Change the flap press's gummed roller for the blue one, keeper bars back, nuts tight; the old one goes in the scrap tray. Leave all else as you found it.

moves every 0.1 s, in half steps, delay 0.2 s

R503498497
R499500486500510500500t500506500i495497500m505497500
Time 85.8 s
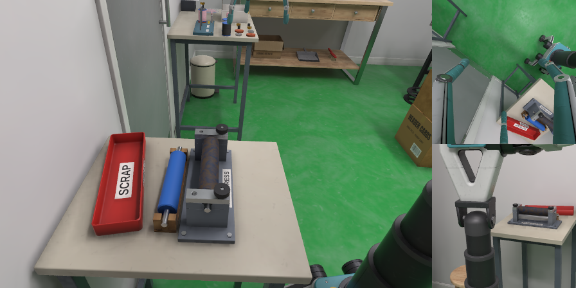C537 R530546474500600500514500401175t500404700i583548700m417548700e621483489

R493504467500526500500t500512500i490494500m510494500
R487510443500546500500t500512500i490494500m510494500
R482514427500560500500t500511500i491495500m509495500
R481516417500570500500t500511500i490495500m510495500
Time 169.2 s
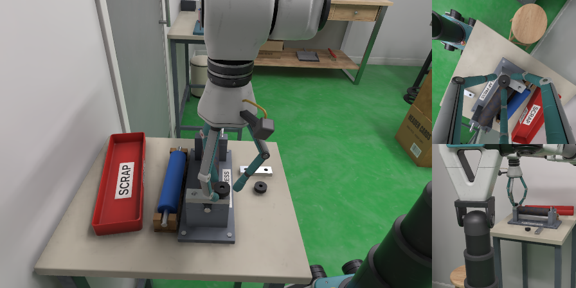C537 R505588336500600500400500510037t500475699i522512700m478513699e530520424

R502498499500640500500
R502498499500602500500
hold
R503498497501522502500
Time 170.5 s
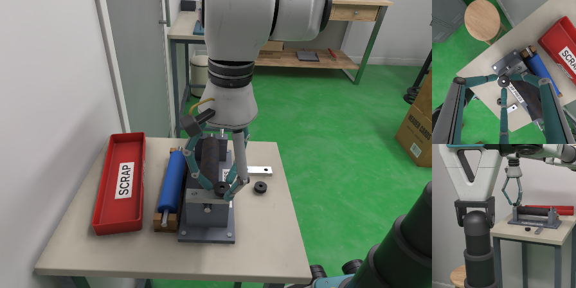C537 R505588336500600500460500592031t500478699i518511700m481511699e531525423

R503498497500482500500t500499500i500499500m504498500
R503498497500446500500t500506498i491494496m509495497
R503498497500404500500t500514495i481488491m518490492
R503496497500372500500i481487492e494472508
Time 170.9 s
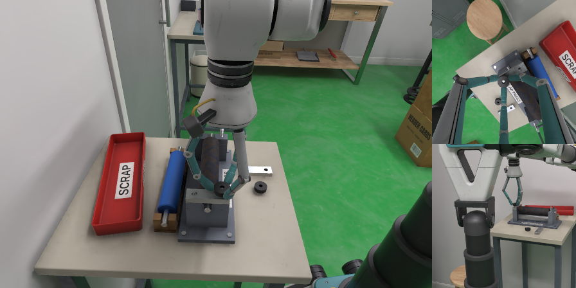C537 R505588336500600500454500589026t500480699i516510700m484509700e531525423

R503496497500358500500m517491493
R504496499500352500500i483487493
R504496499500352500500
R504496499500352500500t500515495i480485491m520489492e495474507
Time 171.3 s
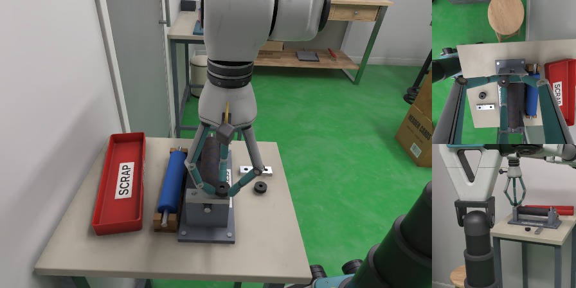C537 R505588336500600500412500547023t500481698i514510699m485508699e530521424

R504496499500352500500t500517495i478483490m522488491
R504494499500352500500t500519494i475481488m525486489
R503494500500352500500
R503494500501352502500t500518494e495474504
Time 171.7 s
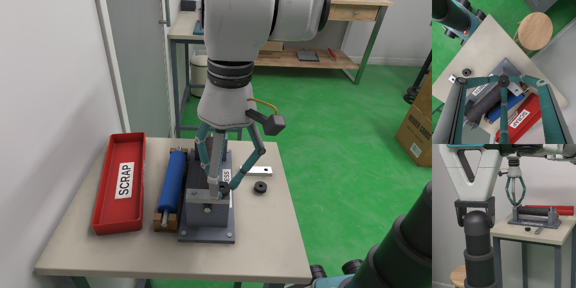C537 R505588336500600500406500466022t500482698i514510699m485509699e529517424

R503494500501352502500i476481488m524485489
R503494500501352502500
R503494500500352500500
R503494500500352500500
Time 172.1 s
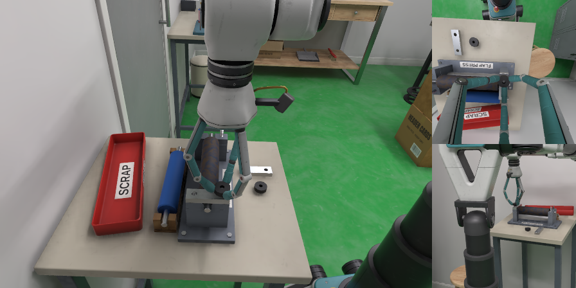C537 R505588336500600500462500408022t500482698i515510699m486509699e528514425

R503494500501352502500e496474501
R503494500501352502500
R501494502501352502500
R501494502501352502500i477480489
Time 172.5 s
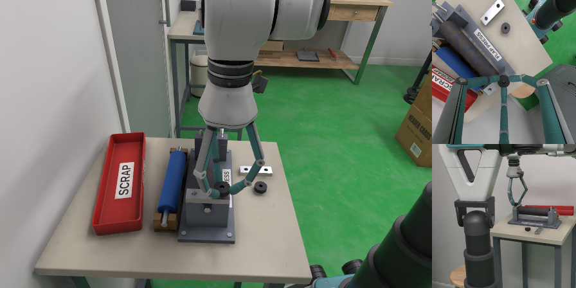C537 R505588336500600499543499410022t500482698i514510699m485509699e528511425

R500494500501352502500
R500494500501352502500
R500496500501352502500e497480500
R500498500500352500500
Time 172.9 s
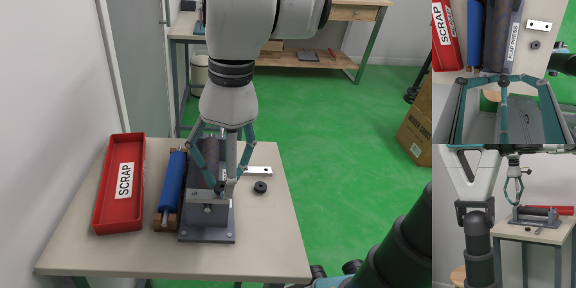C537 R506587336500600500596500471022t500482698i515509699m486509699e527508425

R500496500500352500500
R502498499500352500500
R502496499501358502500
R502498499501398502500
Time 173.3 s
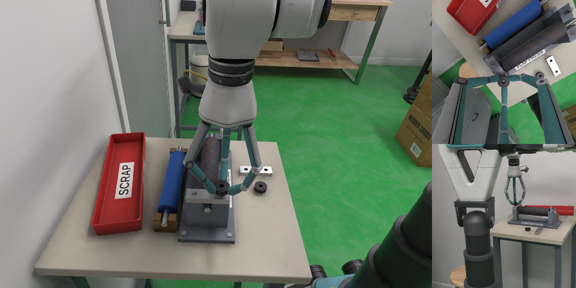C537 R506587336500600500586500552022t500481698i515509699m486509699e527505425

R502498499501442502500
Ri475482489m522485490
hold
hold
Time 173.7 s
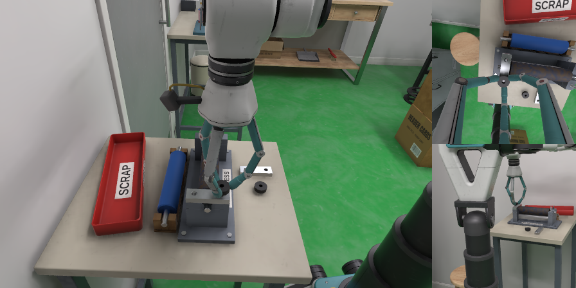C537 R505587336500600500538500593022t500481698i515508699m487509698e527503425

hold
R503484497500514500500t500516495i479484490m518486492e500486503
R505472496500530500500t500512496i483487492m514488494
R521466491500550500500
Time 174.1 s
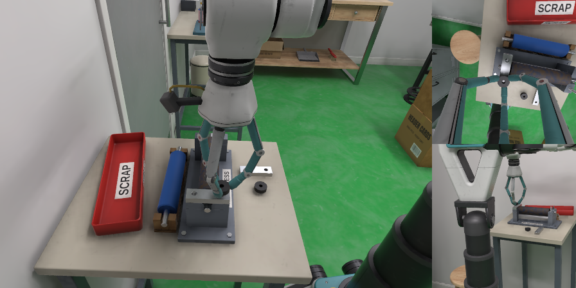C537 R505587336500600500536500593022t500481698i515508699m486509698e527503425

R542472481500566500500t500513496i483487493m514489494
R568486470500582500500t500515496
R586498463500594500500
R592510461500600500500t500517495i481486492m517489493
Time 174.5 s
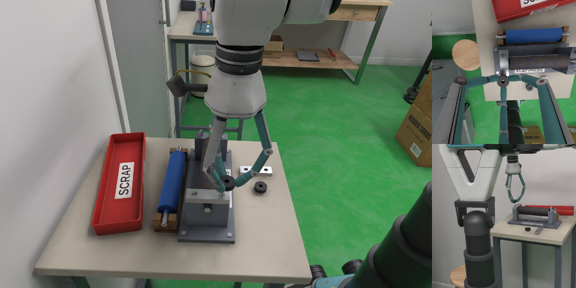C537 R509583335500600500560500580023t500480698i515508699m485507698e526501424

R586520463500604500500t500519495i479485491m520488492
R573536469499604498500t500521493i476483489m522486490
R555554476499606498500e503550485
R536572484499604498500e507556489
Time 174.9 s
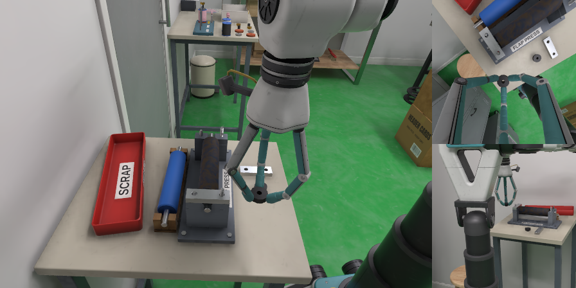C537 R523585329500600500593500536022t500480699i515508699m486508698e525505420

R521584491500600500500
R509586495500590500500
R506582498500578500500
R504574499500556500500
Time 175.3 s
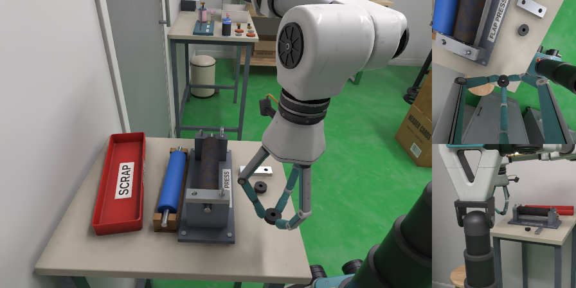C537 R528596326500600500598500479022t500480698i515508699m486508698e526513417

R504566499500534500500
R502554499
R502540499
R502524499
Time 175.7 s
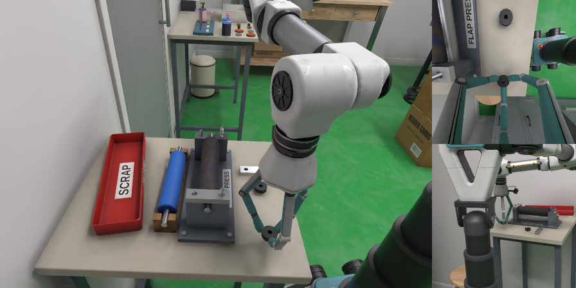C537 R529609326500600500587500450022t500480698i515508699m486508698e528523417

hold
hold
Rm521484490
hold
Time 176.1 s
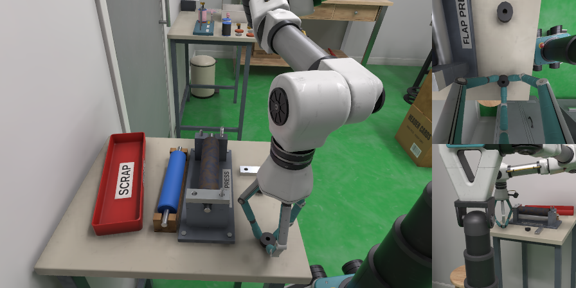C537 R529613326500600500586500449022t500481698i515508699m486508698e529526417

hold
R502500499500502500500t500510497i488491495m511492496
Rt500501500i500500501m501500500
Rt500499500i501500500m499501500
Rt500499500i501501500m499501500
Rt500498500i501501500m498501500
Rt500498500i502501500m498501500
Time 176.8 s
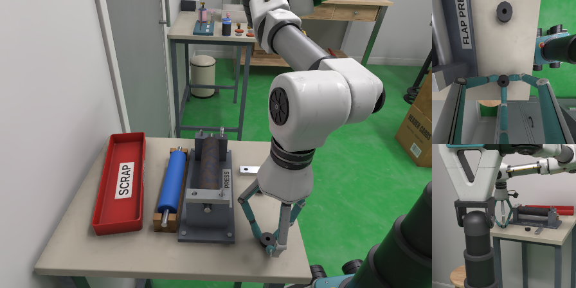C537 R529613326500600500586500448025t500479699i517509700m485509699e529526417

Rt500491500i509505500m491505500
Rt500486501i513508500m487508501
Rt500490501
Rm493504500
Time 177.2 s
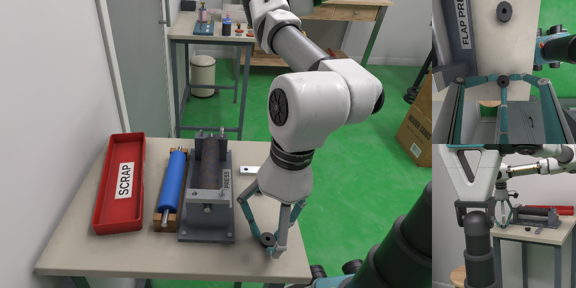C537 R529613326500600500586500448033t500475699i520511699m481511699e529526417

hold
hold
hold
R503496497
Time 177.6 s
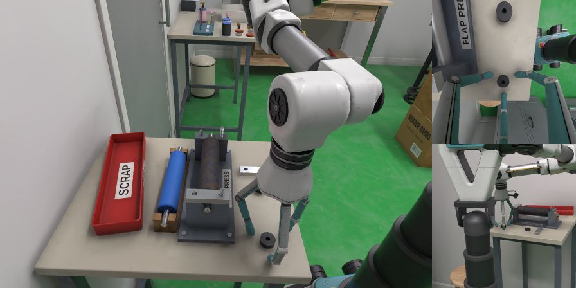C537 R529613326500600500586500448057t500465700i530518699m470518699e529526417

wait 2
R502486499
R502468499
R502438499
R502410499
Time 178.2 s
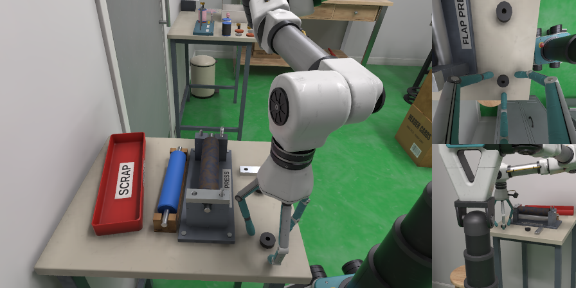C537 R529613326500600500586500448057t500465700i530518699m469518699e529526417

R500384500
R496362501
R469368513
R429394527e494428531
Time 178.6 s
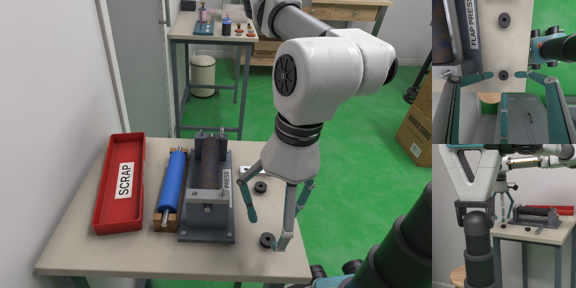C537 R529600326500600500586500448058t500465700i530518699m469518699e528520418

R392434542
R372466548
R376494547
R398518540
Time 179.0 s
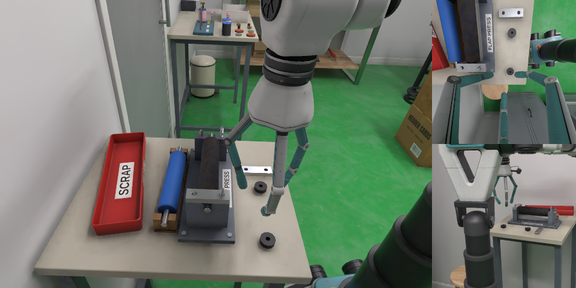C537 R519582330500600500586500448058t500465700i530518699m469518699e526509421

R429538527
R463554515
R487556503
R501546494
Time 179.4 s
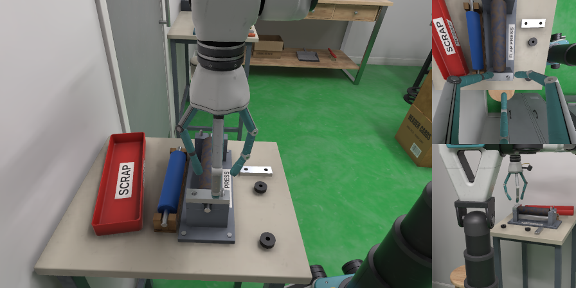C537 R501584337501600500586499448058t500465700i530518699m469518699e527508425

R502530493
hold
R502504496
hold
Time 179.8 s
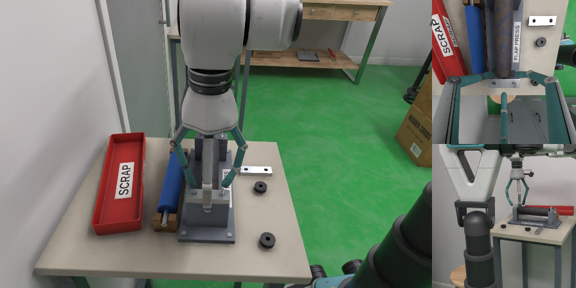C537 R499592337501600500586499448058t500465700i530518699m469518699e528512424

hold
Rt500511500i491495500m515491500
hold
hold
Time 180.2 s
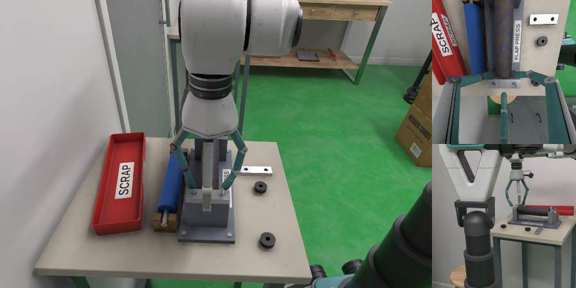C537 R499593337500600500586500448057t500465700i530518699m470518699e528513424

Rm505497500
Ri497498500m507496500
Rt500503499i495498500m510495499
Ri493498500m512494498
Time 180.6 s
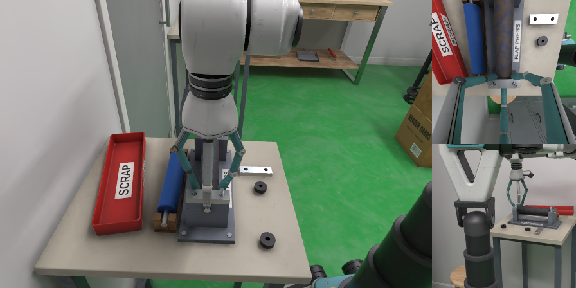C537 R499593337500600500586500448036t500475700i523513700m481510700e528513424

Rt500505499i492499499m514493496
Rt500505498i491500497m515492494
Ri491501496m517491492
hold
hold
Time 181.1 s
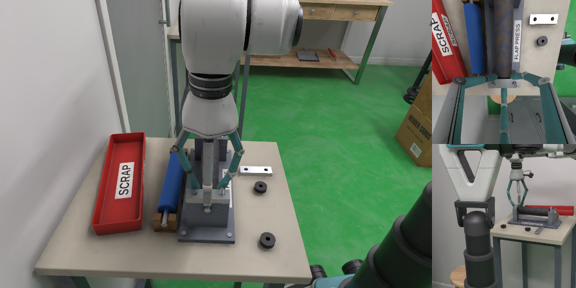C537 R499593337500600500586500448032t500476699i521511700m483510701e528512424

hold
R502482499
R504462499
R511434501e498464510
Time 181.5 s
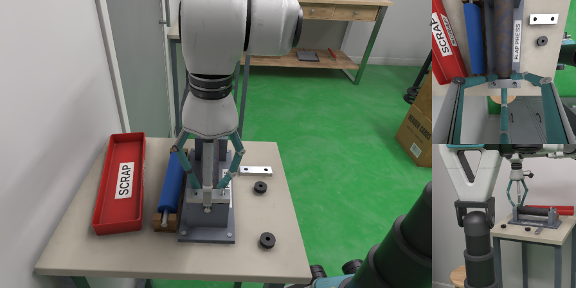C537 R499593337500600500586500448032t500476699i521511698m483510700e528513424

R528422508e501458520
R569436521e511468542
R609464532e521488558
R636500543e529506564
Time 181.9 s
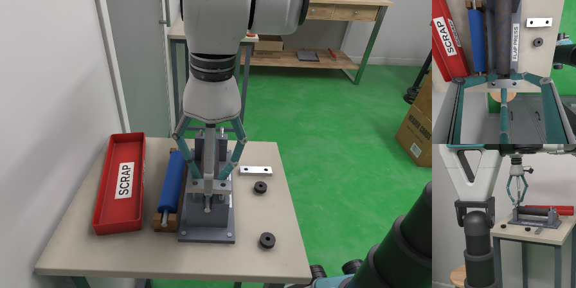C537 R500585337500600500586500448032t500476699i521510698m483510700e527508425

R639530544
R610572534
R571606520
R535622508
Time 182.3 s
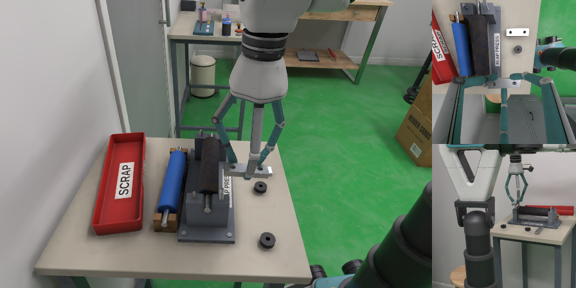C537 R519582344499600500586500448032t500476699i521511698m483510700e531507435

R514618501
R506600498
R503582497
R503560497
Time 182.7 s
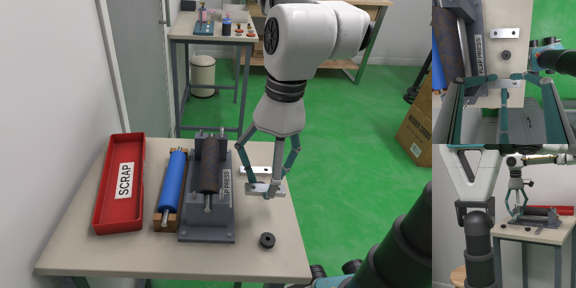C537 R528600347500600500586500448032t500476699i521511698m483510700e535518437

R502542499
R502522499
hold
R502502499
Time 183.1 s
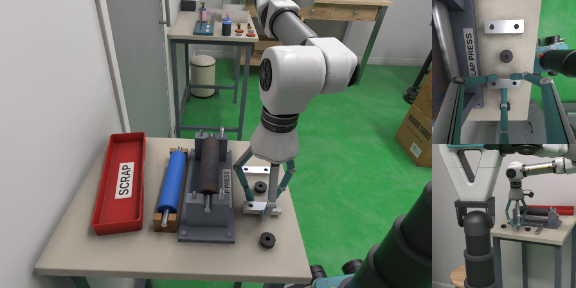C537 R528612347500600500586500448032t500476699i521511698m483510700e536524436

hold
hold
hold
Rt500500501i500501501m501499500
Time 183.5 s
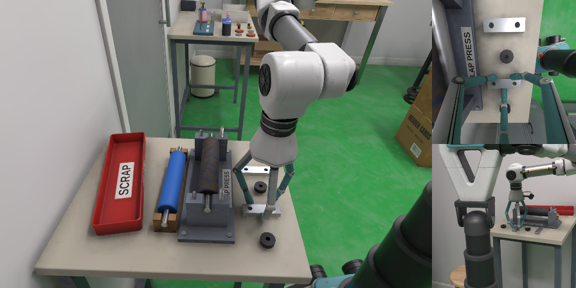C537 R528614346500600500586500448031t500476699i521510698m483510699e537525436

Rt500499500i500500501m500500501
Ri501501500m499500500
Rt500498499i501501499m500500499
Rt500498500i502502499m499501499
Rt500497500i503502500m498501500
Rt500491501i508506501m489506500
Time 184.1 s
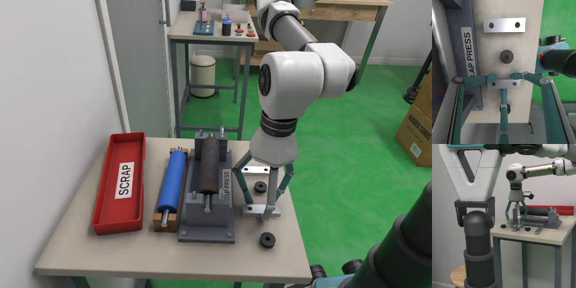C537 R528614347500600500586500448035t500475698i522510698m481511700e537525436

Rt500486501i512508501m485509500
Rt500484501i514509501m484509500
Rt500491500i508506501
hold
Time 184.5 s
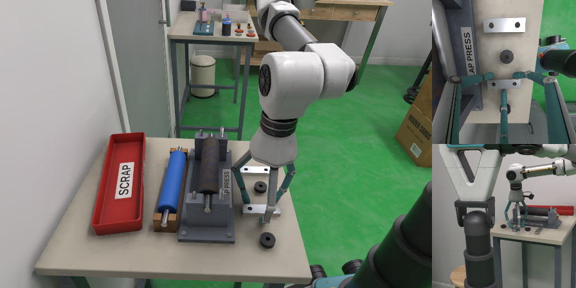C537 R528614347500600500586500448055t500465699i530516699m471517700e537525436

Ri501501500
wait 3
R502496499
R503486497
R503466497
R503440497500496500500
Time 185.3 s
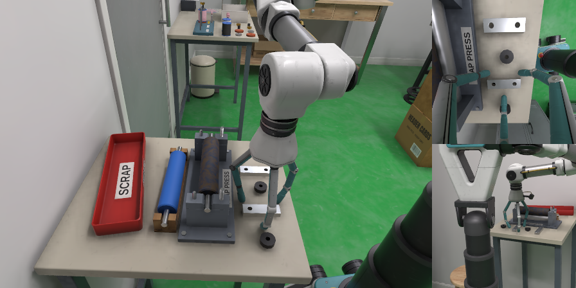C537 R528614347500600500586500448075t500456699i538522699m462522700e537525436

R502412499500488500500e489448512
R498388501500478500500e487430516
R489368506501468502500
R465376521501460502500
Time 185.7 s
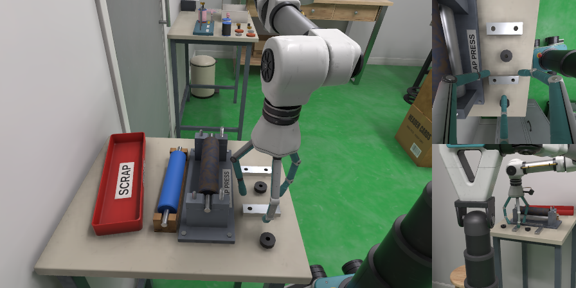C537 R528606347500600500587500450075t500456699i539522699m462522700e536521437

R428406541501454502500
R396444559502454499500
R380474568502458499500
R392502560500462500500
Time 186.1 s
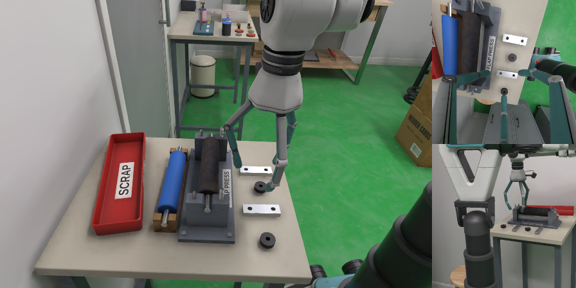C537 R523587349499600500595501469075t500456699i539522699m462522700e534509440

R423536545500466500500
R456560526501474502500
R480570511501484502500
R491562502
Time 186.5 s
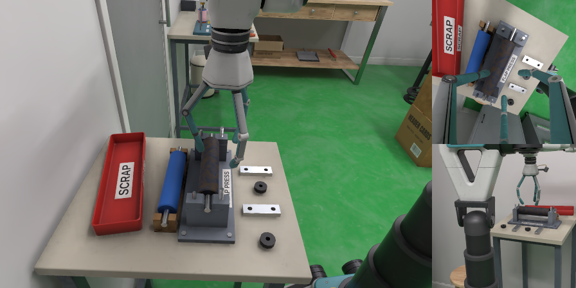C537 R505586360500600500600500491075t500456699i539522699m462522700e537506445

R494546499
R496528498
hold
R500504497
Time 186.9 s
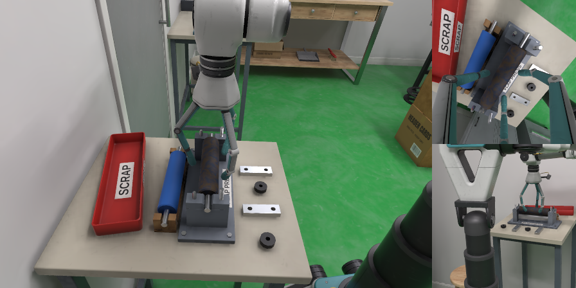C537 R502596361500600500600500498075t500456699i539522699m462522700e537510445

hold
hold
hold
Rt500513500i490495500m509495500
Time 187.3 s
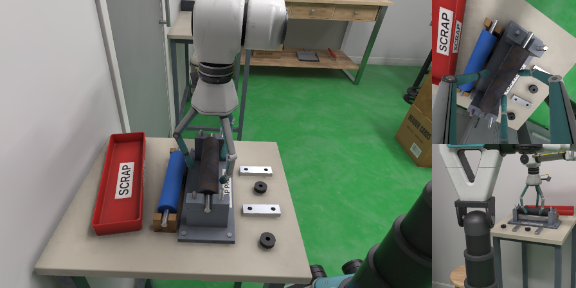C537 R501598361500600500600500498075t500456699i539522699m462522700e537511444

Rt500520500
hold
Ri495496500m505496499
Rt500512499i495494500m506494499
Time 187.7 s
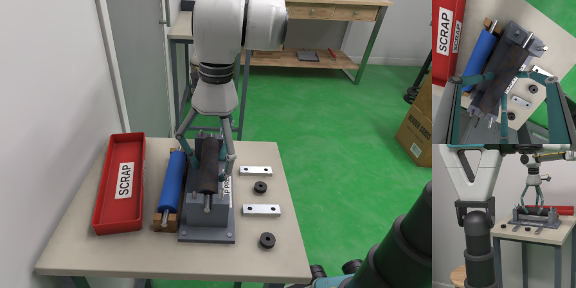C537 R501598361500600500600500498055t500469700i531519700m469519700e537511444

Rt500516498i494492500m507492498
Rt500520497i494490499m507490498
Rt500523494i494488497m507487497
Rt500525492i494485496m507485497
hold
